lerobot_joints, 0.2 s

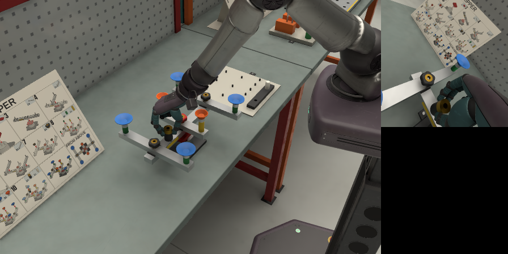R joints -39 55 -32 109 -50 -25 65, 549 132 117, -2 0 -100, 96 26 -2, 19, tips 16 27 124, 25 61 125, 7 61 125, -10 43 56, -22 42 51. Torso joints 863. Base. Camera 165 952 909, 27 -71 -65, -94 -35 0
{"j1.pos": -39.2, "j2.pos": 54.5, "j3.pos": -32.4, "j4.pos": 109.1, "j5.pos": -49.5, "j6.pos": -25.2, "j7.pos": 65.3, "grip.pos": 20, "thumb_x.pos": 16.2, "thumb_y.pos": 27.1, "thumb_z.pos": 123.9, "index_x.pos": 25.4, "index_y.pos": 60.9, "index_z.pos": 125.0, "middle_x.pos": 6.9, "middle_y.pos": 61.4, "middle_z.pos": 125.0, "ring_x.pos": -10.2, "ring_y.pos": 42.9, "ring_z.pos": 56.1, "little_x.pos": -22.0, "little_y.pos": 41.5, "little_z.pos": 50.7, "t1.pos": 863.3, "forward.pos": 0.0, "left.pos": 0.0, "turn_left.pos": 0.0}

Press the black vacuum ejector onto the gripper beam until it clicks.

{"j1.pos": -39.0, "j2.pos": 54.2, "j3.pos": -32.3, "j4.pos": 109.1, "j5.pos": -50.1, "j6.pos": -25.0, "j7.pos": 65.6, "grip.pos": 26, "thumb_x.pos": 16.2, "thumb_y.pos": 23.1, "thumb_z.pos": 123.9, "index_x.pos": 25.4, "index_y.pos": 64.9, "index_z.pos": 125.0, "middle_x.pos": 8.0, "middle_y.pos": 65.5, "middle_z.pos": 125.0, "ring_x.pos": -10.5, "ring_y.pos": 42.4, "ring_z.pos": 55.9, "little_x.pos": -21.7, "little_y.pos": 41.5, "little_z.pos": 50.6, "t1.pos": 863.5, "forward.pos": -0.1, "left.pos": -0.1, "turn_left.pos": 0.0}
